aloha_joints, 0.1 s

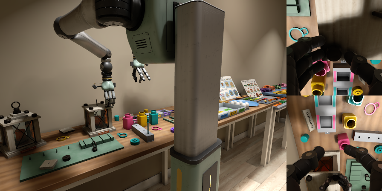R joints 114 39 -119 116 -70 11 -13, 478 -199 323, -1 0 -100, -100 7 1, 29, tips 0 -24 145, 23 102 129, 0 23 146, -23 101 131. L joints 90 12 -113 90 -67 0 -25, 506 34 189, 0 0 -100, 98 -22 0, 31, tips 0 25 145, 23 -23 146, 0 -23 146, -23 -22 146. Torso joints 925. Base. Camera -416 543 426, 74 -65 -18, -66 -75 -2
[1.576, 0.217, -1.964, 1.578, -1.174, -0.002, -0.428, 0.24, 0.000, 0.025, 0.145, 0.023, -0.023, 0.146, 0.000, -0.023, 0.146, -0.023, -0.022, 0.146, 1.989, 0.682, -2.075, 2.016, -1.226, 0.195, -0.219, 0.23, 0.000, -0.024, 0.145, 0.023, 0.102, 0.129, 0.000, 0.023, 0.146, -0.023, 0.101, 0.131, 0.925, 0.000, 0.000, 0.000]

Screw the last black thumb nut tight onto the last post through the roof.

[1.517, 0.234, -1.884, 1.560, -1.241, -0.053, 0.053, 0.24, 0.000, 0.025, 0.145, 0.023, -0.022, 0.146, 0.000, -0.023, 0.146, -0.023, -0.022, 0.146, 1.986, 0.682, -2.077, 2.015, -1.224, 0.191, -0.220, 0.24, 0.000, -0.025, 0.145, 0.023, 0.102, 0.130, 0.000, 0.022, 0.146, -0.023, 0.104, 0.128, 0.926, 0.000, 0.000, 0.000]
